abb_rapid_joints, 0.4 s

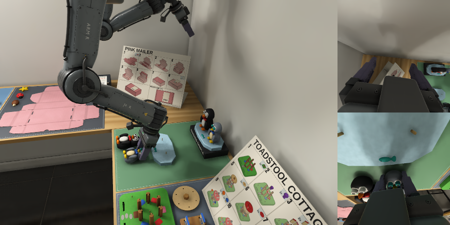R joints -20 21 -20 83 -49 -70 56, 122 -245 800, -32 -8 -95, 22 -98 0, 45. L joints -17 0 0 139 4 -87 -4, 410 252 1180, 56 0 -83, 0 -100 0, 94. Torso joints 682. Base. Camera 107 -920 1514, 15 79 -59, 99 -15 5
T_ROB_R: MoveAbsJ [-20.1,21.2,-19.6,83.5,-48.9,-69.6,56.0], vmax, fine, tool0;
T_ROB_R: g_MoveTo 44.9;
T_ROB_L: MoveAbsJ [-17.5,-0.3,0.1,138.8,3.9,-87.2,-4.1], vmax, fine, tool0;
T_ROB_L: g_MoveTo 94.0;
Set_torso [681.5];
Set_base [0.0,0.0,0.0];

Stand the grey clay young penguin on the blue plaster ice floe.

T_ROB_R: MoveAbsJ [-27.0,40.8,-37.0,105.1,-17.6,-59.5,56.1], vmax, fine, tool0;
T_ROB_R: g_MoveTo 34.9;
T_ROB_L: MoveAbsJ [-17.5,-0.4,0.1,138.7,3.9,-87.1,-4.2], vmax, fine, tool0;
